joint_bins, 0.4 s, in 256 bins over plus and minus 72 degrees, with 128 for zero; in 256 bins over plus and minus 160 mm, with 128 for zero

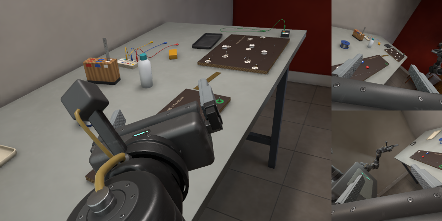R joints 29 55 30 134 -62 46 -55, 346 -265 1176, 12 99 -7, 91 -14 -40, 110. L joints 4 62 28 111 -54 32 -93, 490 400 1068, 57 -82 -7, -77 -56 31, 110. Torso joints 647. Base. Camera 274 642 1253, 56 -65 -51, -79 -61 -9

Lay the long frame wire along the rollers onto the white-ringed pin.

128 128 128 129 128 128 129 255 127 128 130 128 128 129 128 255 128 162 126 117
